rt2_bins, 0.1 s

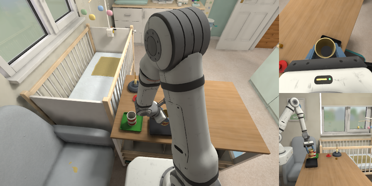R 402 34 147, 30 -59 -75, -89 -45 0, 57. Base. Head 4 49. Camera 1 156 787, 66 5 -75, 8 -100 0

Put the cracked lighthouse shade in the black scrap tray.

0 128 128 121 129 128 124 131 128 128 128 128 128
